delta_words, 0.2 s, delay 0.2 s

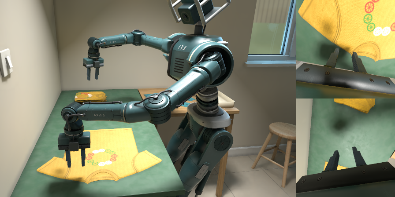R -322 374 1442, -11 99 9, 77 3 64, 40. L -257 545 807, -1 100 1, 98 1 19, 40. Base. Camera 616, 1 33 95, 100 -3 0

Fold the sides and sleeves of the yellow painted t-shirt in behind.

R left 2 down 49 near 73 tipnear 2 cw 9 tipright 1 L down 5 B500500500
